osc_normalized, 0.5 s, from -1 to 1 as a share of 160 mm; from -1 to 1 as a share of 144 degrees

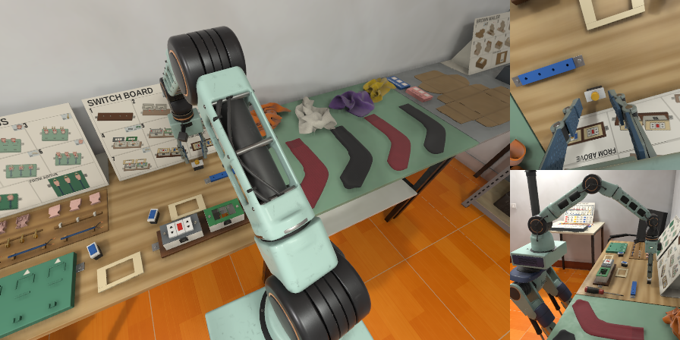R 635 85 73, 3 -1 -100, 0 100 -1, 56. Base. Camera -7 106 687, 60 -25 -76, -38 -93 0

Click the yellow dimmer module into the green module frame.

[0.003, 0.002, -0.014, 0.001, 0.009, 0.000, 0.19, 0.000, 0.000, 0.000]
